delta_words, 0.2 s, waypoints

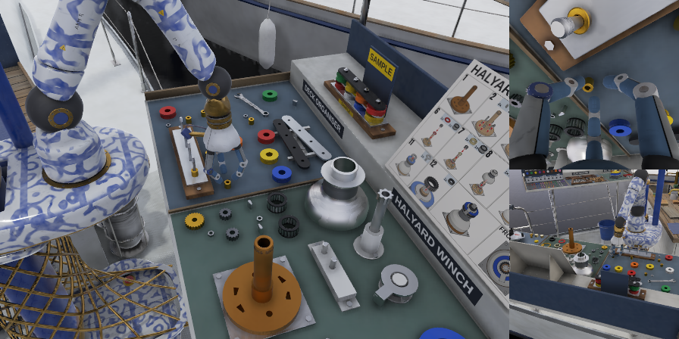R -68 683 760, 6 99 -10, 68 3 73, 30, tips 0 -23 146, 20 11 147, -19 11 147. Base. Camera 1577, 1 66 75, 100 -1 0

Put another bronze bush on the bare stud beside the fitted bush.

R up 19 near 1 tipaway 0 open 1t500500500i500500500m500500500 B501500500
